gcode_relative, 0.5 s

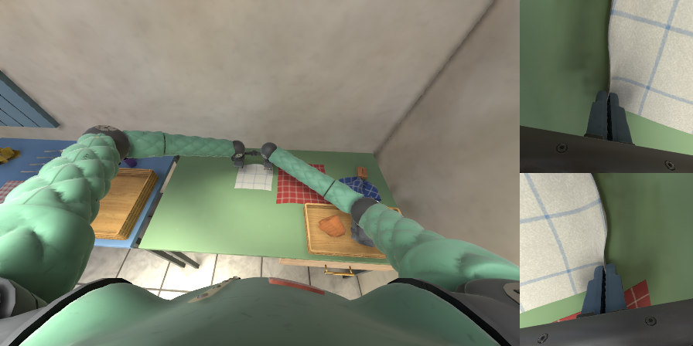R 830 -54 838, 30 -3 -95, 95 -10 31, 2. L 844 114 838, 30 -3 -95, -95 11 -31, 2. Base. Head 0 52. Camera 142 1 1667, 61 0 -79, 0 -100 0

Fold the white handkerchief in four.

T1 G91 G1 X-13.2 Y0.9 Z-15.1 A0.5 B1.6 C0.0 S0.0
T2 G91 G1 X-13.5 Y1.9 Z-14.1 A0.0 B1.3 C0.0 S0.0
